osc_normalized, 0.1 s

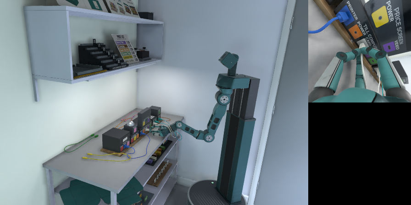R 581 -233 877, 71 -67 -20, -52 -70 49, 0, tips 0 -4 153, 10 6 153, -7 4 154. Base. Camera 1141 1411 1671, -32 -90 -30, -95 32 4

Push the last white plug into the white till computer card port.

[0.004, -0.004, 0.010, -0.017, -0.009, 0.000, 1.00, 0.000, 0.000, 0.000, 0.000, 0.000, 0.000, 0.000, 0.000, 0.000, 0.000, 0.000, 0.000]
